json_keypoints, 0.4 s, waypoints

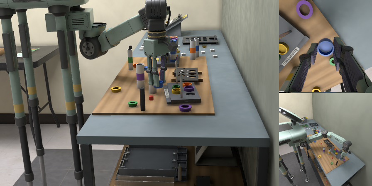R 488 -538 125, 0 0 -100, -75 -66 0, 32. Base. Camera 385 -1836 502, 2 95 -31, 100 -4 -5
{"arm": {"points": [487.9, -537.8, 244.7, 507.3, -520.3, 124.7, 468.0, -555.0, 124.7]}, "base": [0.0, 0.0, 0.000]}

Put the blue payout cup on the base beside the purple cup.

{"arm": {"points": [572.1, -478.6, 290.5, 576.9, -468.1, 170.6, 560.3, -480.0, 170.7]}, "base": [-0.1, 0.0, 0.000]}
